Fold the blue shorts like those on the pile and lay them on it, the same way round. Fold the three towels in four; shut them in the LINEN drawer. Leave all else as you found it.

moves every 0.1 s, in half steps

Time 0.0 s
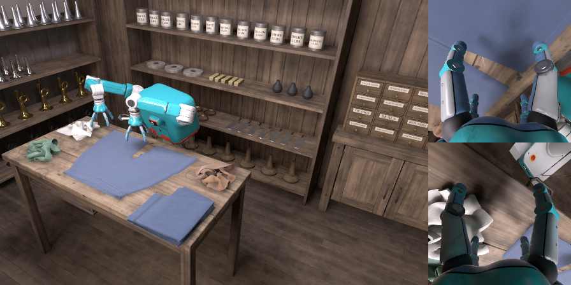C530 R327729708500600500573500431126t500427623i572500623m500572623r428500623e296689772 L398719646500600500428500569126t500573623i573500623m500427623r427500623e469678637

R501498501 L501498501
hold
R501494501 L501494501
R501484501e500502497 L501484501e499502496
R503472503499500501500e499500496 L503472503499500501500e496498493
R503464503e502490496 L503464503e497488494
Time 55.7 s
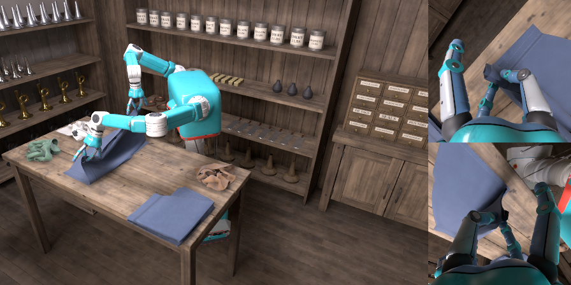C530 R399683660500600500586500448000t500488622i575500622m500502623r424500621e382625730 L354710570462589476419480555001t500511622i575500622m500497625r418500618e443656558

R512498483501492501500 L539500463497490500500 B500478479
R515496483501492501500 L541498464497492500500 B500477480
R517496484500492500500 L542498466499492501500 B500476480
R512496486500492500500 L535500470499492501500 B501475482
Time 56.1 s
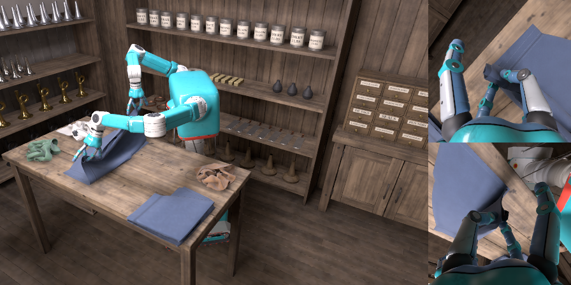C530 R399683660500600500586500448000t500488622i575500622m500502623r424500621e386625731 L354710570462589476419480555001t500511622i575500622m500497625r418500618e442655555

R510498485500492500500 L534502466497492500500 B501474484
R512496483500494500500e509496483 L535500467497492500500 B500473489
R515496483500494500500 L541498464497492500500 B499473490
R515496486501494501500 L536496471497494500500 B499473486
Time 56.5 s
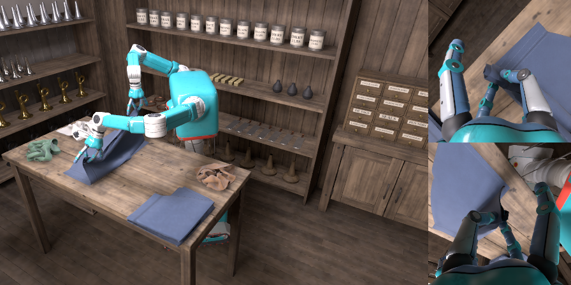C530 R400683658500600500586500450000t500488622i575500622m500502623r424500621e388625730 L357710567463590476418480553001t500511622i575500622m500497625r418500618e443654553

R507498493 L520500481497496500500 B500472485
R503498497500496500500 L512500486 B500472488
R506498495500496500500 L519500482497496500500 B499471496
R512496489500494500500 L529498473497494503500 B499471497
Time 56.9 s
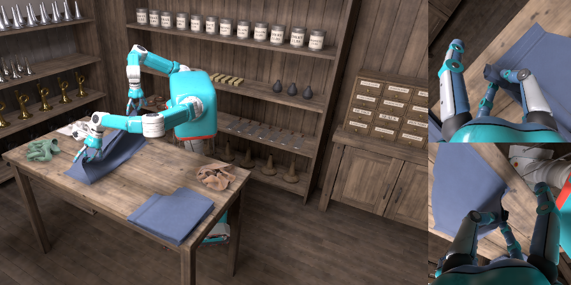C530 R399683659500600500586500450000t500488622i575500622m500502623r424500621e390626731 L356711568463590476418480553001t500511622i575500622m500497625r418500618e442653552

R512496492 L523496478497494503500
R503498497 L509500489 B499470498
L507500490
R504496499501498501500
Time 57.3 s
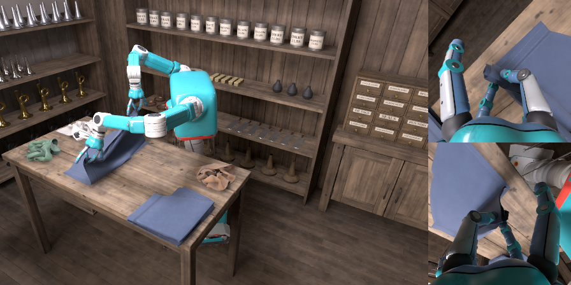C530 R399683658500600500587500451000t500488622i575500622m500502623r424500621e390626730 L358710566463589475417480552001t500511622i575500622m500497625r418500618e444653551

R506496500 L507498493
hold
L503500494
hold
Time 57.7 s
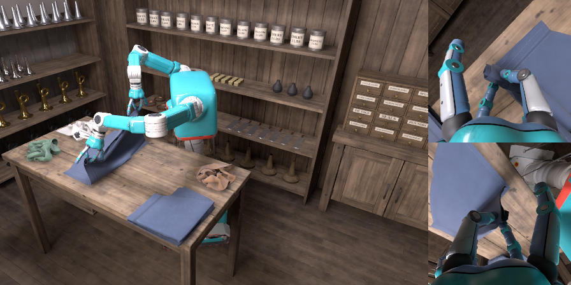C530 R400683658500600500587500451000t500488622i575500622m500502623r424500621e391626730 L358710566463589475417480552001t500511622i575500622m500497625r418500618e444653550

hold
L501496501500500500500 B500500500
hold
L501498499
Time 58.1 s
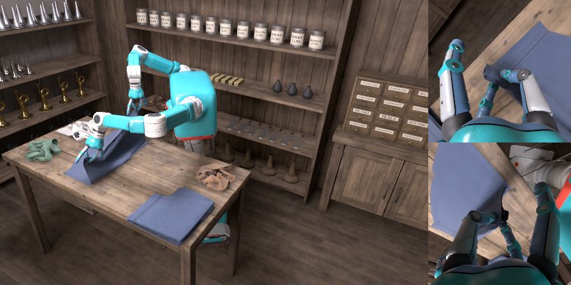C530 R399683658500600500587500451000t500488622i575500622m500502623r424500621e390626730 L357710567463590476417479552001t500511622i575500622m500497625r419500619e444653550

R503498500
hold
hold
hold
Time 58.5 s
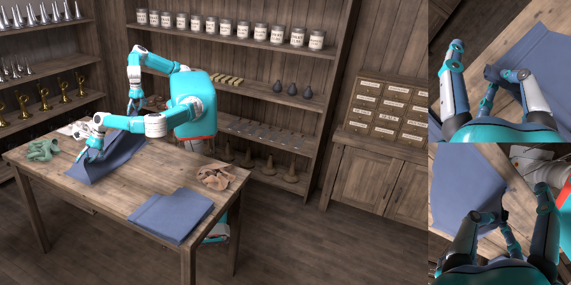C530 R399683658500600500587500451000t500488622i575500622m500502623r424500621e391626730 L358710567463590476417479552001t500511622i575500622m500497625r419500619e444653550

hold
hold
hold
hold
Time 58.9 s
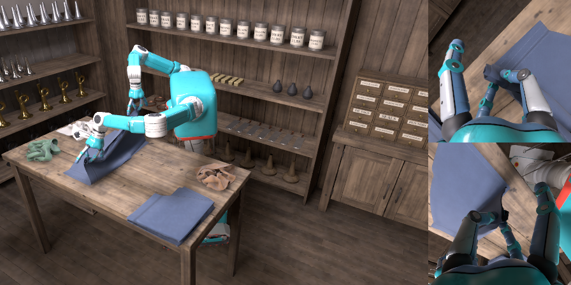C530 R400683658500600500587501451000t500488622i575500622m500502623r424500621e391626730 L358710567463590476417479552001t500511622i575500622m500497625r419500619e444653550

hold
hold
hold
hold
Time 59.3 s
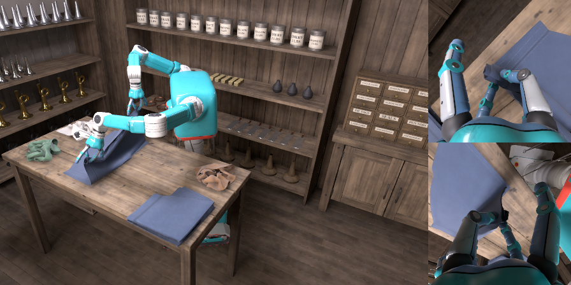C530 R400683658500600500587501451000t500488622i575500622m500502623r424500621e391626730 L358710567463590476417479552001t500511622i575500622m500497625r419500619e444653550

hold
hold
hold
R500502503 L500500497
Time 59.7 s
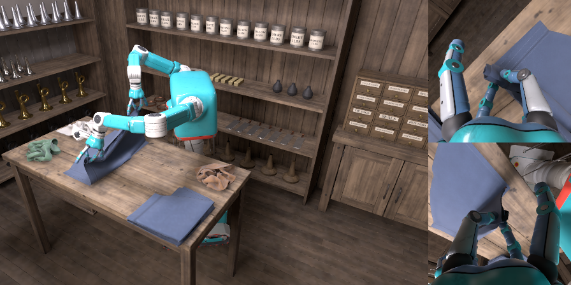C530 R400683658500600500587501451000t500488622i575500622m500502623r424500621e391626730 L358710567463590476417479552001t500511622i575500622m500497625r419500619e444653550

R497510506 L497502500500500500500
R493518507 L494506503
R487524509 L490508504501500499500
R481530512 L489510505503500497500r504500502
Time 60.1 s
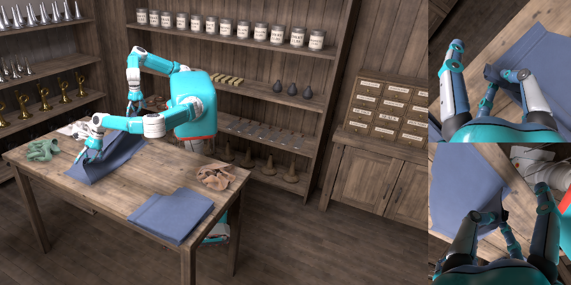C530 R397687659500600500587501451000t500488622i575500622m500502623r424500621e389628731 L356712568464590478417479552001t500511622i575500622m500497625r421500620e442654551

R475530515 L487510507503500497500r504500502
R473528518 L486510508503500497500
R470524520 L487508509
R468522522 L487508509503500497500
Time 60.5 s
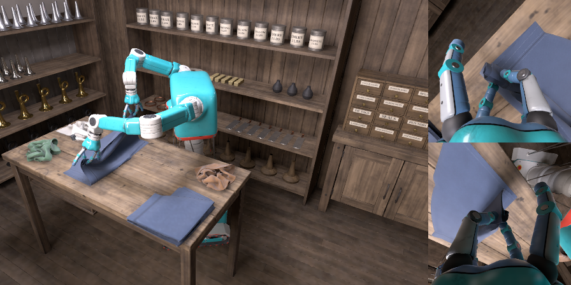C530 R390694663500600500587501451000t500488622i575500622m500502623r424500621e386632734 L353715570466592480416480551001t500511622i575500622m500497625r423500621e438655553

R468520522 L487508509503502497500
R470520520499500499500e489510521 L484510509503502497500
R470520520 L484510509504500499500
R470520520 L487510509506500497500
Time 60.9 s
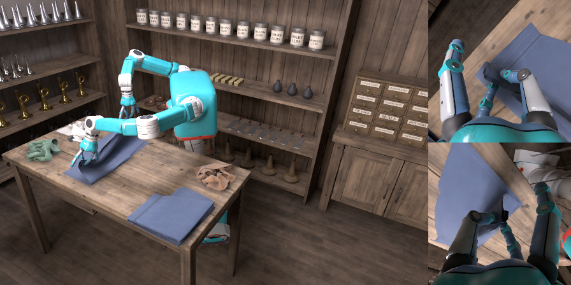C530 R383699667500600500587499451000t500488622i575500622m500502623r424500621e383635739 L349717572468593483416480551001t500511622i575500622m500497625r423500621e434657555

R470524520 L488510508506500497500
R471526519 L487510507506500497500
R474528516 L487512509507502496500
R477530516 L488512508507502496500
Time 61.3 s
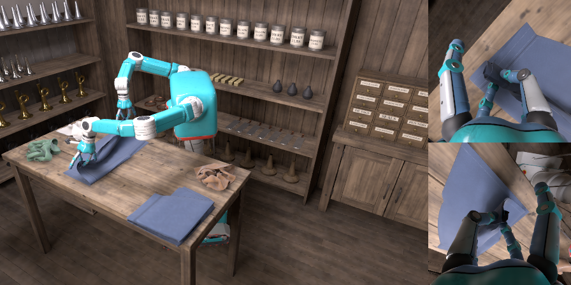C530 R377705671500600500587499451000t500488622i575500622m500502623r424500621e381639742 L346721574471595488416480550001t500511622i575500622m500497625r424500621e431660557

R478530515 L488514508507500496500
R478532515 L490512507507500496500
R478532515 L490514507507502496500
R478532515 L490514507507502496500
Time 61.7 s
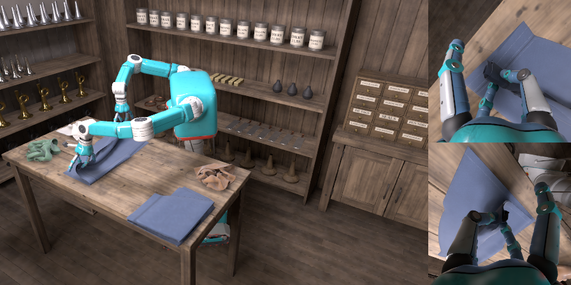C530 R372713674500600500587500451000t500488622i575500622m500502623r424500621e379644745 L344724575474596494416480550001t500511622i575500622m500497625r424500621e427662559

R478532515e494518505 L490514507509500495500
R480534514e496516507 L491514505507500493500
R481534512 L491516505507502493500
R484536512 L493516504506502495500
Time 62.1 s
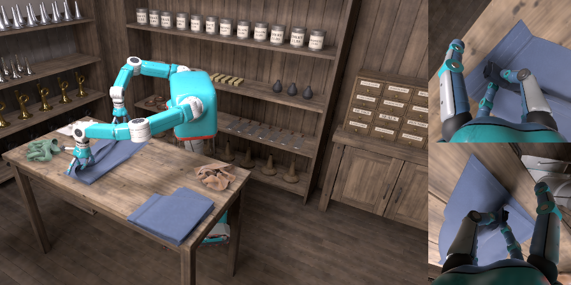C530 R367721677500600500587499451000t500488622i575500622m500502623r424500621e377649746 L341728577479598499415482549001t500511622i575500622m500497625r424500622e424665562

R486538511 L494516505506500495500
R487538509 L494516505506500495500
R490538507 L494516505504500493500
R491536505 L496514504503500494500
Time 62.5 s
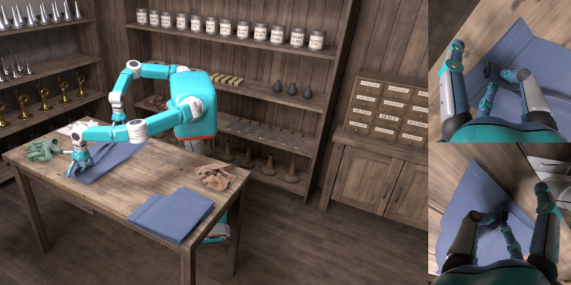C530 R364730679500600500587499451000t500488622i575500622m500502623r424500621e376654747 L340733578483599503414484549001t500511622i575500622m500497625r424500622e420668565

R493530507 L497514503502500496500
R496522504 L499510501502500496500
R497516503 L500506500
L501502499499500499500
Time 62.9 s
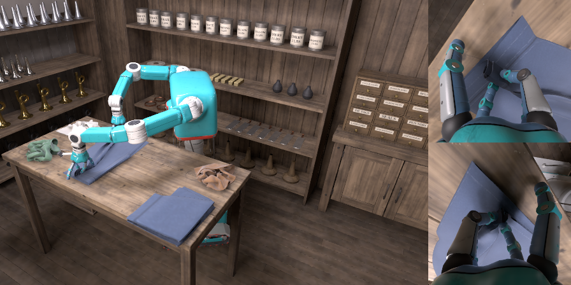C530 R362735679500600499587500451000t500488622i575500622m500502623r424500621e376658747 L339735578486599504414486548001t500511622i575500622m500497625r424500621e418670567

hold
R503498500
hold
hold
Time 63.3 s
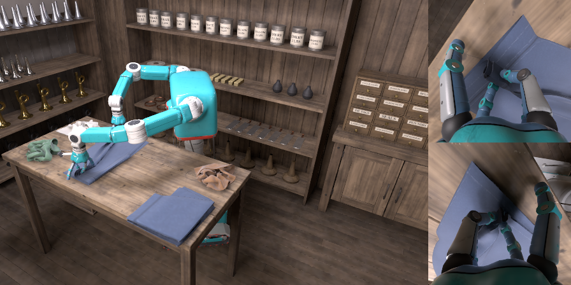C530 R362735679500600499587500451000t500488622i575500622m500502623r424500621e376658747 L339735578486599504414486548001t500511622i575500622m500497625r424500621e418670567

hold
hold
R504500504 L499500499
R505500509501500501500e500494503 L496500496
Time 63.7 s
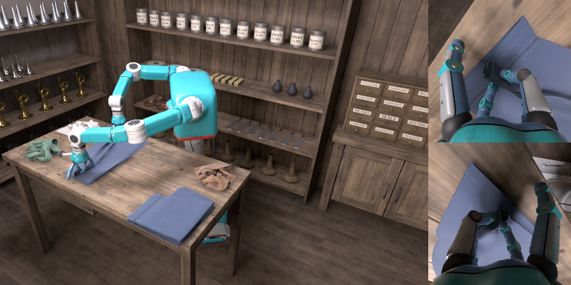C530 R363735680500600500587500451000t500488622i575500622m500502623r424500621e376658747 L339735578486599504414486548001t500511622i575500622m500497625r423500621e418670567

R505502511e500492503 L495502494500502500500
R504502510 L493502493
R501500507
R500498506501500499500
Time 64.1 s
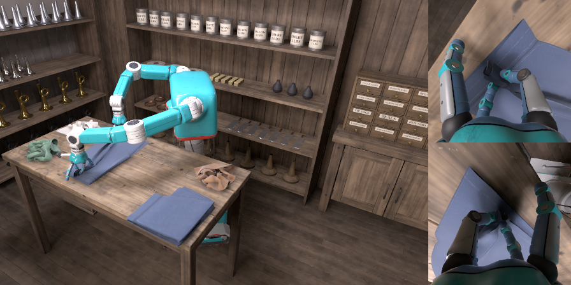C530 R363735681499600500587500451000t500488622i575500622m500502623r424500621e376657748 L338735577487599505414486549001t500511622i575500622m500497625r422500620e416671569

hold
hold
R498500504t500523484m500469469 L497500497t500477484m500537465
R496500507t500514491i506500497m500481482r495500498 L494500497t500487491i505500497m500525479r498500499
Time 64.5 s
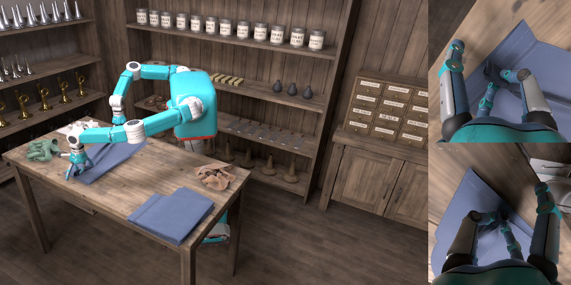C530 R363735681500600500587500451000t500488622i575500622m500502622r424500621e376657748 L338736578487599505414486549001t500511622i575500622m500497625r422500620e416671569

R491500508t500494499i514500492m500508497r489500494 L492498500t500507499i512500494m500497494r490500494
R488500511t500479501i516500490m500528500r485500491 L489498502496500501500t500522502i515500491m500473499r485500491
R486500511t500476502i515500491m500533501 L484500504t500525502i514500491m500471498r485500490
R484498509t500480501i511500492m500532502r490500493 L483498508t500521502m500466499r487500490
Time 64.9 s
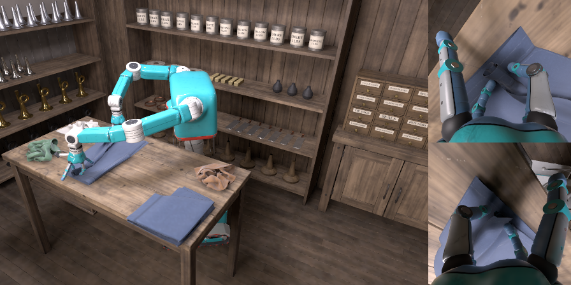C530 R360736683500600500587500451043t500469623i592500612m500525622r410500614e376658750 L335736578487599503414487549041t500531623i590500614m500477623r406500611e414672571

R484498509t500493500m500516501r493500495 L484496509t500508500m500478499r494500495
R486498511t500499500m500505501r494500496 L486498508t500501500i503500497m500484499r498500498
R486498511 L486498508t500498500i503500497
R484498509m500498500 L484498509i503500497m500495500
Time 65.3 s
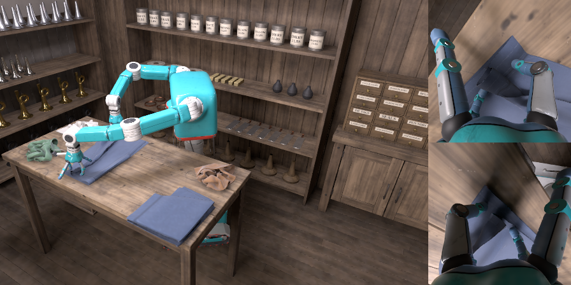C530 R356736685500600500587500451057t500465623i596500609m500535623r405500609e375659751 L331736580487599503414487549063t500535623i592500612m500458621r403500608e411672576

R484498509t500508498i498500502m500488497r501500501 L484498509i502500498m500499501
R483498511t500513496i495500504m500481494r503500503 L484498509m500502501
R484498512t500499501i500500499m500501501r498500498 L484498509m500505502
R486498511t500494502i502500499r498500498 L483500508i502500498m500507501
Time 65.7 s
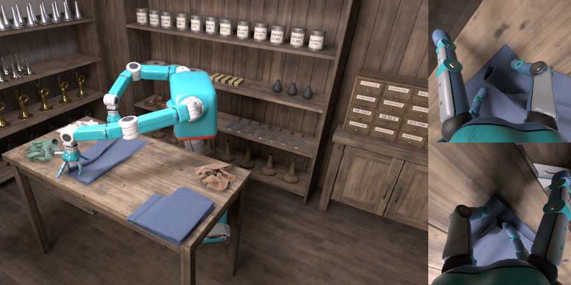C530 R353736688500600500587500451041t500471622i593500611m500526621r406500610e375659752 L327736582487599503414487549063t500534623i591500613m500458623r403500608e407673582

R486498508m500511503 L483500511m500508501
R486498508 L483500511m500508501
R484498509 L483500511i504500497m500508501
R484498509m500501500 L484500509m500507500
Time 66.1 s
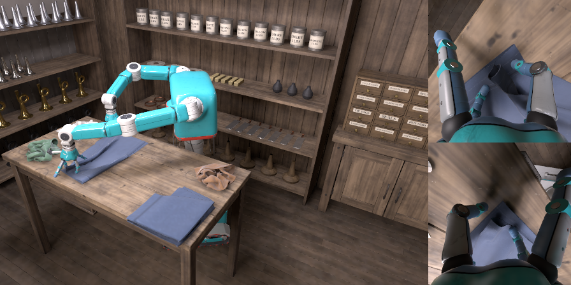C530 R349736690500600500587500451055t500466623i596500608m500534623r404500609e375660753 L324736584487599503414487549057t500534623i591500613m500464624r403500608e403674590

R484498509 L486500508m500506500
R484498509 L488500508499500501500i503500497m500505500e476504574
R483496511 Li503500497e486502552
R486496511 L498500504i503500497
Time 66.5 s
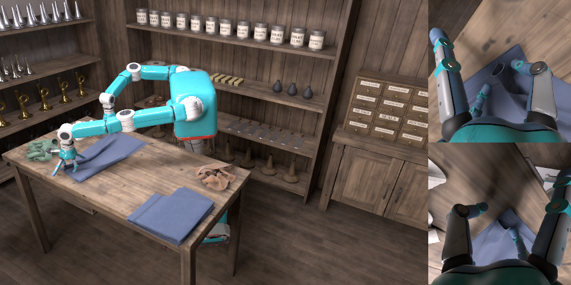C530 R345736692500600500587500451056t500466623i596500608m500535623r404500608e375661754 L322736585486599502414487549053t500534623i593500612m500468624r403500608e399675602

R491498505 Li502500498m500502500
Lm500501500
Rm500499500
Li502500498m500500499
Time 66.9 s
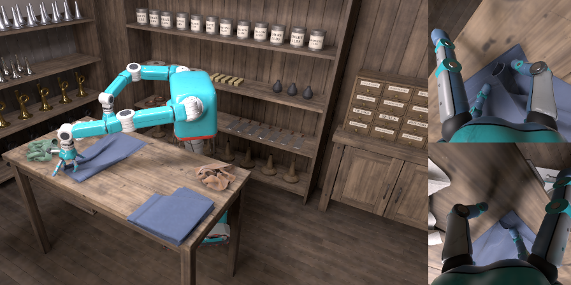C530 R344736692500600500587500451056t500466623i596500608m500535623r404500608e375661754 L322736585486599502414487549053t500534623i592500612m500468623r403500608e399675603

R503494500 L501496501i504500496m500499499
R500484500 L501486501501500501500e511496454
R499472501m500499500 L506476503m500499500
R497460500 L513464502m500499500
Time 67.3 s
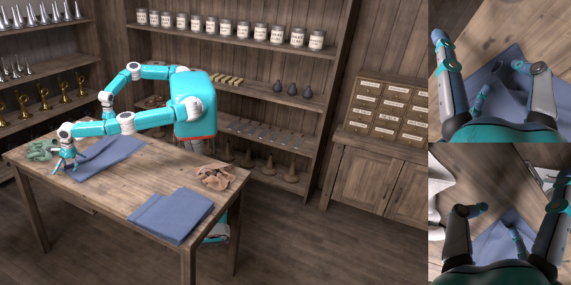C530 R344732692500600500587500451055t500466623i596500608m500534623r404500608e375659755 L322733586486599503414487549054t500534623i592500612m500467623r403500608e401674594

R497440497 L518442510
R496422493 L521424516500500503500
R503412480 L524418516498498504500m500499501
R508414473e509452478 L526420519496498507500
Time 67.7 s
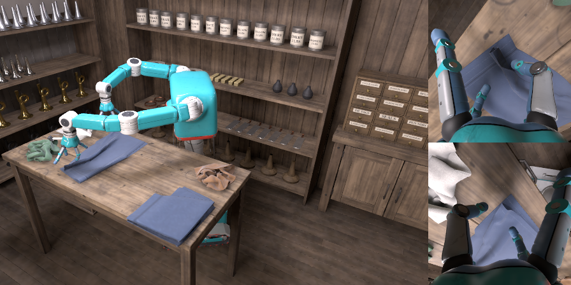C530 R344716689500600500587500451055t500466623i596500608m500534623r404500608e376652754 L326718589484599501414485548055t500534623i592500612m500466623r403500608e407666581

R511418471e511454473 L526422525494500508500
R512418469 L526420525494500508500
R514418468 L526420525494500508500
R511424471 L525426523493500507500
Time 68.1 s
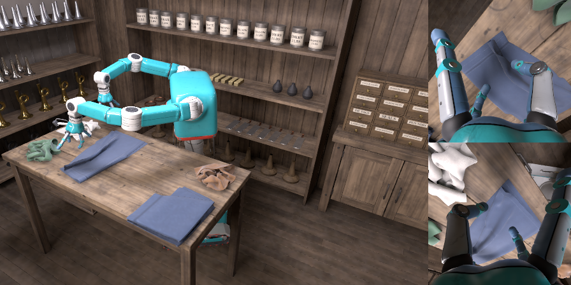C530 R346699683500600500587500451055t500466623i596500608m500534623r404500608e378644748 L332701594477597496415482549055t500534623i592500612m500466624r403500608e412657574

R509438478 L519442518494500505500
R508456485 L514460512496500504500
R504478493501502501500 L507478507
hold
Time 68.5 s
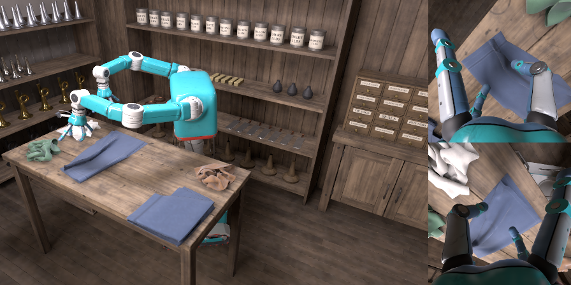C530 R347692680500600501587501451055t500466623i596500608m500534623r404500608e380640745 L334694596475597493415481550055t500534623i592500612m500466624r403500608e414653572

R500498500500500500500
hold
hold
L508512509502498496500
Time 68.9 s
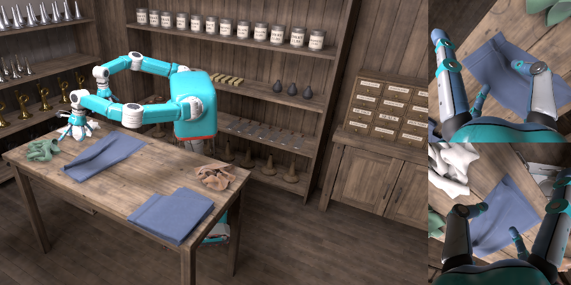C530 R347692680500600501587500451055t500466623i596500608m500534623r404500608e380640744 L334695596475597494415482549055t500534623i592500612m500466624r403500608e414653573

L516528520503498492500
L523546533503496489500
L528560539505494485500
L530566543505494482500
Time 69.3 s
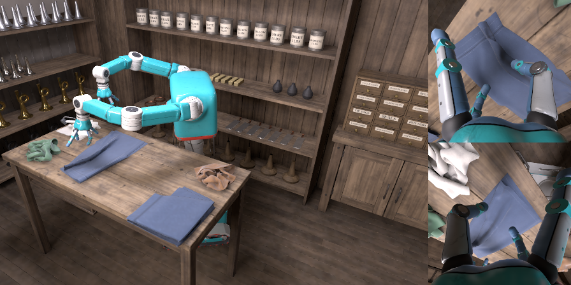C530 R347692680500600501587500451055t500466623i596500608m500534623r404500608e380640744 L339706603485599496412489546055t500534623i592500612m500466624r403500608e413657573

L530566543505494482500
L531566545506494483500
L528568539505494485500
L522572532503496489500
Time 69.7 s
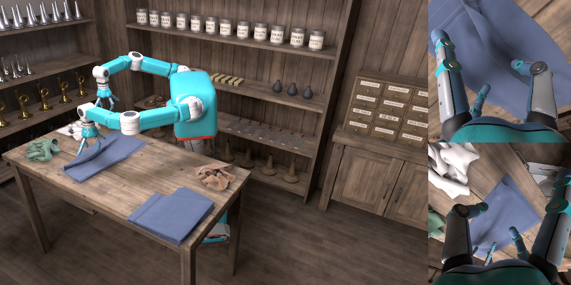C530 R347692680500600501587500451055t500466623i596500608m500534623r404500608e380640744 L345722612498600499409499542055t500534623i592500612m500466624r403500608e410664576

L515576522504498493500
L511562512
L505544506500500500500
L503522503
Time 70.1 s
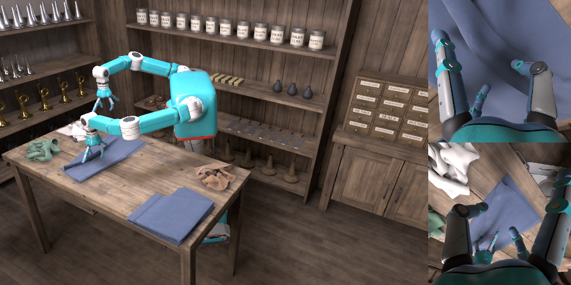C530 R347692680500600501587500451055t500466623i596500608m500534623r404500608e380640744 L347734615500600500409500541055t500534623i592500612m500466624r403500608e409671578

hold
hold
hold
hold
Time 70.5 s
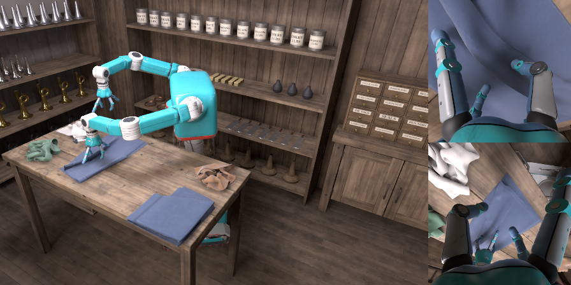C530 R347692680500600501587500451055t500466623i596500608m500534623r404500608e380640744 L347735614500600500409500541055t500534623i592500612m500466624r403500608e409672578

L501498501
hold
L501500499
L501502499
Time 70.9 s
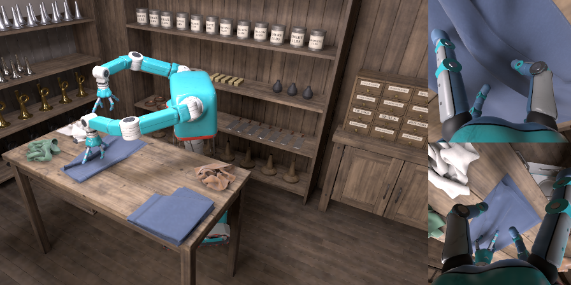C530 R347692680500600501587500451055t500466623i596500608m500534623r404500608e380640744 L347735614500600500409500541055t500534623i592500612m500466624r403500608e409672578

hold
L501500501
L501500501
L503500500
